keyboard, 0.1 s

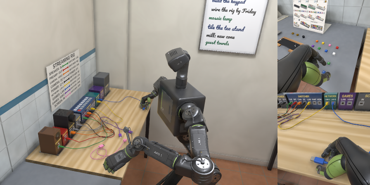R 85 1013 1888, -17 78 -60, -96 1 29, 14, tips 16 26 124, 16 66 125, 6 44 74, -10 40 66, -21 40 59. L -113 845 949, -28 87 40, 83 1 56, 10, tips 15 -29 124, 15 -65 126, 6 -43 74, -10 -40 66, -21 -39 59. Base. Camera 1826, 2 42 91, 100 -4 0

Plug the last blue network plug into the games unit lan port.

R> r1 x8 L> x1
